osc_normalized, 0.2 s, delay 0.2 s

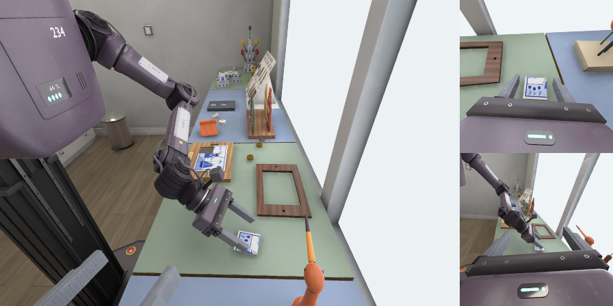R 364 -303 248, 33 94 -7, 91 -30 28, 110. L 498 -98 49, 78 -18 -60, -22 -97 0, 70. Base. Camera 494 -423 482, -6 84 -54, 100 5 -4

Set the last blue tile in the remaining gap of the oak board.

[0.000, 0.000, 0.000, 0.000, 0.000, 0.000, -1.00, 0.000, 0.000, 0.000, 0.000, 0.000, 0.000, -0.27, 0.000, 0.000, 0.000]
